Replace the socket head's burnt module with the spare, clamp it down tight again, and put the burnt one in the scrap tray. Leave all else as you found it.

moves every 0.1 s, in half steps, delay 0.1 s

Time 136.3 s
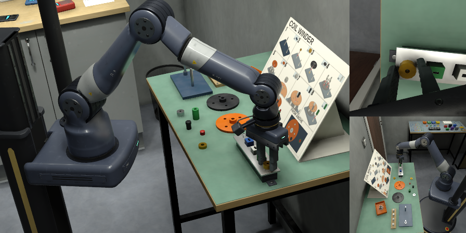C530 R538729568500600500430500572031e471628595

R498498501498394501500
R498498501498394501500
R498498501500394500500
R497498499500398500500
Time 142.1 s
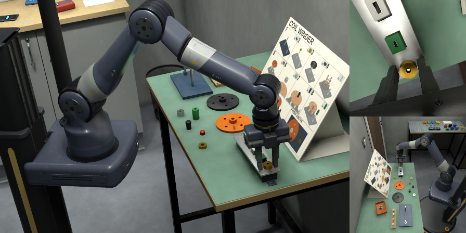C530 R538729568500600500597500525031e471628595

R498498501500394500500
R500500500500392500500
R500500500500394500500
R497498499498394501500
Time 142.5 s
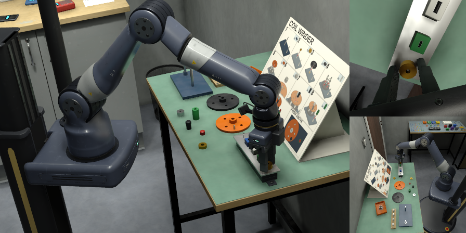C530 R538729568500600500559500581031e471628595

R497498499498394501500
R498498501500392500500
R498498501500392500500
R497498499500394500500
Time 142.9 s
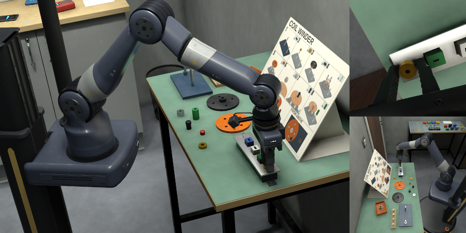C530 R538729568500600500474500596031e471628595

R498498501498392501500
R498498501498392501500
R498498501500392500500
R497500499500394500500
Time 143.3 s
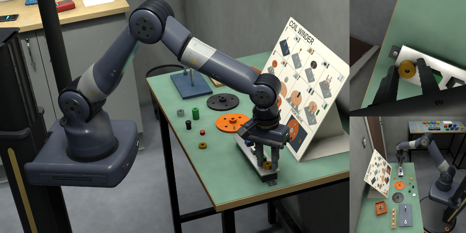C530 R538729568500600500412500548031e471628596

R497500499500394500500
R498498501500392500500
R498498501500398500500
R498498501500422500500
